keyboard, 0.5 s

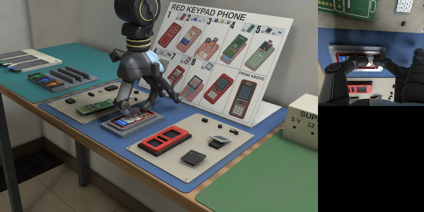R -40 380 798, 3 100 4, 68 -5 73, 10, tips 0 -19 158, 30 118 162, 0 15 160, -30 118 162. Camera 398, 1 41 91, 100 -3 0

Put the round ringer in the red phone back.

> r6 z6 thumb 0 -1 0 middle 0 4 1
